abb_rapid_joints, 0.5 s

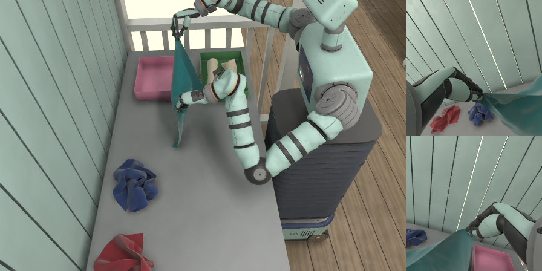R joints 85 55 -36 109 86 -102 117, 566 -100 416, 32 45 -84, 94 -23 24, 0, tips 8 36 104, 16 36 103, 3 41 106. L joints 56 32 -19 123 59 -128 112, 555 143 297, 45 -23 -86, -87 -35 -36, 0, tips 12 -32 106, 18 -42 105, 3 -40 106. Torso joints 237. Base. Camera 483 920 1067, 0 -65 -76, -100 2 -2
T_ROB_R: MoveAbsJ [85.1,54.6,-36.0,109.3,85.9,-102.5,116.8], vmax, fine, tool0;
T_ROB_R: g_MoveTo 0.0;
T_ROB_R: Set_thumb [8.4,35.9,104.4];
T_ROB_R: Set_index [16.2,36.0,103.2];
T_ROB_R: Set_middle [2.8,41.3,105.9];
T_ROB_L: MoveAbsJ [55.6,32.4,-19.1,122.6,59.2,-127.8,112.4], vmax, fine, tool0;
T_ROB_L: g_MoveTo 0.0;
T_ROB_L: Set_thumb [12.4,-32.3,106.0];
T_ROB_L: Set_index [18.4,-41.9,105.4];
T_ROB_L: Set_middle [3.4,-40.2,106.0];
Set_torso [237.3];
Set_base [0.0,0.0,0.0];

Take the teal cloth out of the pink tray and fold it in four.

T_ROB_R: MoveAbsJ [75.4,59.1,-30.6,117.5,84.1,-93.3,104.6], vmax, fine, tool0;
T_ROB_R: Set_thumb [14.4,48.3,100.0];
T_ROB_R: Set_index [16.6,31.1,101.5];
T_ROB_R: Set_middle [4.0,36.2,103.6];
T_ROB_L: MoveAbsJ [65.7,39.3,-15.2,121.0,85.1,-141.7,106.2], vmax, fine, tool0;
T_ROB_L: Set_thumb [14.0,-49.7,100.1];
T_ROB_L: Set_index [16.9,-33.3,101.9];
T_ROB_L: Set_middle [4.2,-35.0,102.6];
Set_base [0.1,-0.1,0.0];
